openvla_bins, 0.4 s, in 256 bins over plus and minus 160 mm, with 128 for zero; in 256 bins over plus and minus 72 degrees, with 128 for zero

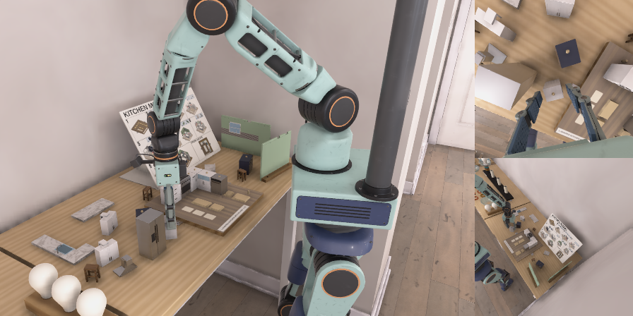R -191 164 1074, -1 91 41, -21 -40 89, 60. Base. Camera 662, 1 -91 -41

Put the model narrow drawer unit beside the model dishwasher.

128 135 131 128 128 128 111 128 128 128
